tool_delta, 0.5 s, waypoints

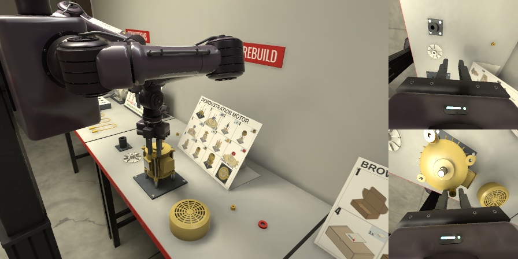R -140 458 752, -1 100 0, 94 0 -35, 26. L -249 394 1090, 0 100 0, 78 0 63, 26. Base. Camera 635, 1 43 90, 100 -2 0

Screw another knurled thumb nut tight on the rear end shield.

R501522470499500459512 L500500500 B500500500
